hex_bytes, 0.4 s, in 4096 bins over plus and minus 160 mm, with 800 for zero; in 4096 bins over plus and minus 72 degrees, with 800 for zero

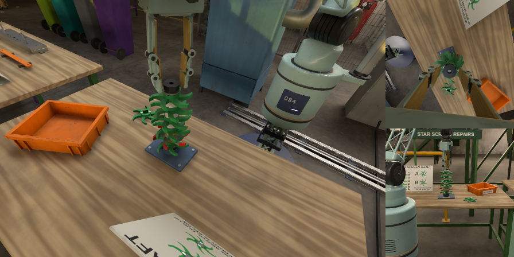R -41 237 450, 0 100 0, -89 0 -46, 63. Base. Camera 1320, 5 68 74, 100 -8 0

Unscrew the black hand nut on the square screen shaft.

800800800800803BD9A47800800800
